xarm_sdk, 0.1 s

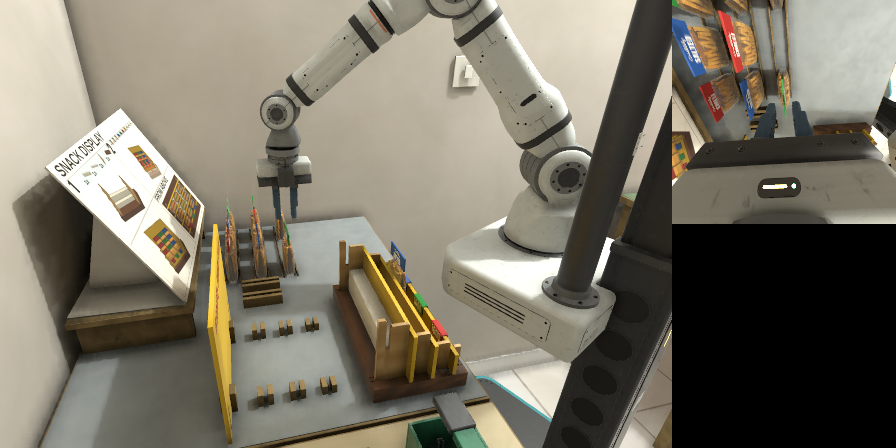R 434 408 146, 0 1 -100, -42 -91 -1, 23. Base. Camera -288 836 537, 70 -55 -45, -62 -79 0
arm.set_servo_cartesian([433.8, 407.8, 145.6, -179.6, 0.0, -24.9])
arm.set_gripper_position(178)
base.move(0.0, 0.0, 0.0)

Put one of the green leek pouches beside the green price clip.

arm.set_servo_cartesian([433.9, 407.9, 122.4, -179.6, 0.0, -24.9])
base.move(0.2, 0.0, 0.0)
